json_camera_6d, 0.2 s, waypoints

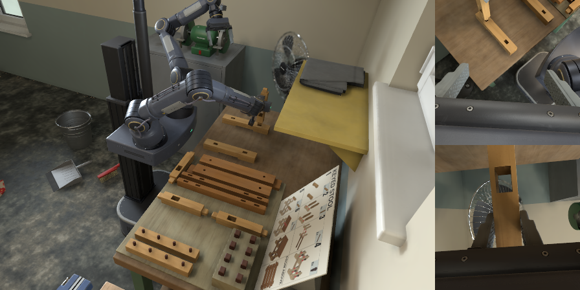R 228 -208 1496, 31 -18 93, -93 -27 26, 34. L 21 -540 1562, 19 98 6, -92 20 -33, 110. Base. Camera 928, 5 -78 -62
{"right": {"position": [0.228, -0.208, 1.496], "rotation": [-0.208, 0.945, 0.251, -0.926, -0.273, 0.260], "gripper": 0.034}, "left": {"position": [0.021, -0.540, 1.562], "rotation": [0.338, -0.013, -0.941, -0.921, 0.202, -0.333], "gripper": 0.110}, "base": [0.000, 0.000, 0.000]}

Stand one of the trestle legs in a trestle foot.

{"right": {"position": [0.227, -0.196, 1.504], "rotation": [-0.208, 0.945, 0.251, -0.926, -0.273, 0.261], "gripper": 0.001}, "left": {"position": [0.021, -0.540, 1.562], "rotation": [0.337, -0.013, -0.941, -0.921, 0.203, -0.333], "gripper": 0.110}, "base": [0.000, 0.000, 0.000]}
